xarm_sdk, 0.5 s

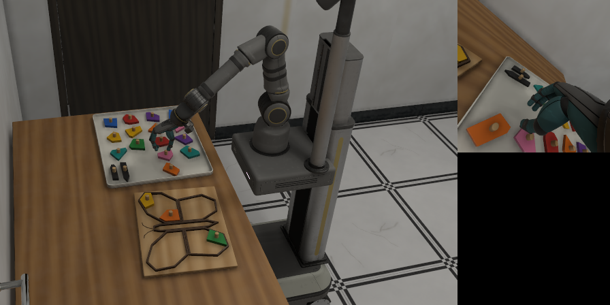R 468 38 880, 1 2 -100, 93 -37 0, 27, tips 12 20 105, 20 59 106, 5 59 106. Base. Camera 794 1642 2053, -27 -76 -59, -96 29 6
arm.set_servo_cartesian([467.9, 37.6, 879.9, -180.0, -0.9, 68.5])
arm.set_gripper_position(280)
arm.move_thumb(12.4, 19.8, 104.5)
arm.move_index(19.8, 59.0, 105.8)
arm.move_middle(4.9, 58.9, 105.7)
base.move(0.0, 0.0, 0.0)

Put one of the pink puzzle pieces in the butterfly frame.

arm.set_servo_cartesian([445.8, -9.6, 861.8, -179.9, -0.1, 47.7])
arm.set_gripper_position(282)
arm.move_thumb(12.6, 19.5, 104.5)
arm.move_index(19.7, 58.7, 105.7)
arm.move_middle(4.9, 58.4, 105.6)
base.move(0.1, -0.1, 0.0)
